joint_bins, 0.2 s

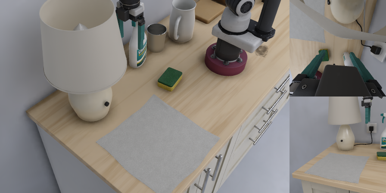R joints 28 24 89 -22 79 -50, 371 -194 228, 0 0 -100, 0 -100 0, 80. Camera 1035 436 916, -52 -44 -73, -66 75 1

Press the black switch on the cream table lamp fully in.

128 128 128 128 128 128 255
